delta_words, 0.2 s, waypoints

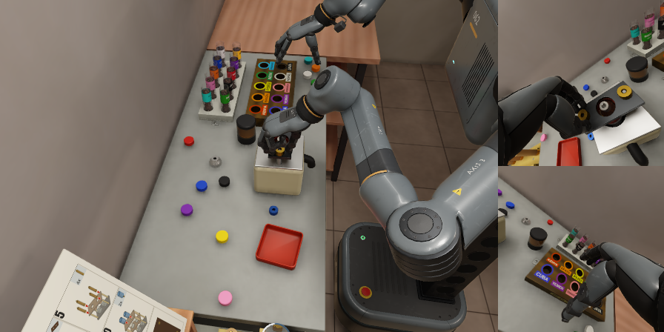R 136 646 968, -1 100 0, -99 0 17, 96, tips 17 -13 122, 29 106 123, 6 107 125, -18 107 121. L 61 663 622, 1 100 0, 100 -1 -6, 24, tips 16 -24 123, 25 -66 124, 6 -64 124, -14 -42 57. Base. Camera 1642, -2 76 65, 100 2 0

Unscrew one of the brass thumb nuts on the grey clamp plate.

L right 1 up 2 away 1 cw 27 close 1t500500500i500499500m500499500r500500500 B500500500
